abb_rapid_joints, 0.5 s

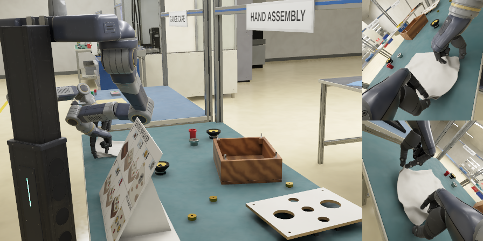R joints -25 42 -85 73 5 -97 113, 338 135 838, 8 -1 -100, 97 -22 8, 32, tips 15 9 125, 15 68 126, 6 43 74, -10 40 66, -22 39 59. L joints 65 47 -84 79 83 -74 -74, 451 223 878, 0 0 -100, -16 99 0, 2, tips 15 -24 124, 19 -37 120, 6 -45 63, -10 -43 56, -22 -42 51. Torso joints 671. Base. Camera -1011 -1096 1412, 83 50 -24, 51 -86 -4
T_ROB_R: MoveAbsJ [-24.5,42.4,-85.4,73.3,4.6,-97.3,113.3], vmax, fine, tool0;
T_ROB_R: g_MoveTo 31.9;
T_ROB_R: Set_thumb [14.5,8.6,124.7];
T_ROB_R: Set_index [15.2,67.7,125.6];
T_ROB_R: Set_middle [6.4,43.3,74.4];
T_ROB_R: Set_ring [-10.0,40.3,65.6];
T_ROB_R: Set_little [-21.8,38.7,59.3];
T_ROB_L: MoveAbsJ [64.7,47.4,-83.7,78.8,82.6,-74.3,-74.0], vmax, fine, tool0;
T_ROB_L: g_MoveTo 1.7;
T_ROB_L: Set_thumb [15.0,-24.2,124.0];
T_ROB_L: Set_index [19.2,-36.8,120.1];
T_ROB_L: Set_middle [6.3,-45.1,62.5];
T_ROB_L: Set_ring [-10.1,-42.7,55.8];
T_ROB_L: Set_little [-22.0,-42.0,50.8];
Set_torso [671.3];
Set_base [0.0,0.0,0.0];

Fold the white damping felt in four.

T_ROB_R: MoveAbsJ [-24.8,42.4,-86.8,71.8,2.1,-97.6,114.4], vmax, fine, tool0;
T_ROB_R: g_MoveTo 20.0;
T_ROB_R: Set_thumb [15.4,6.9,124.4];
T_ROB_R: Set_index [16.3,56.3,125.8];
T_ROB_R: Set_middle [6.4,43.4,74.5];
T_ROB_R: Set_little [-21.8,39.0,59.4];
T_ROB_L: MoveAbsJ [64.6,47.5,-83.6,78.7,82.7,-74.3,-74.0], vmax, fine, tool0;
T_ROB_L: g_MoveTo 0.0;
T_ROB_L: Set_thumb [17.1,-42.2,119.0];
T_ROB_L: Set_index [21.1,-28.2,115.2];
Set_base [0.1,0.0,0.0];
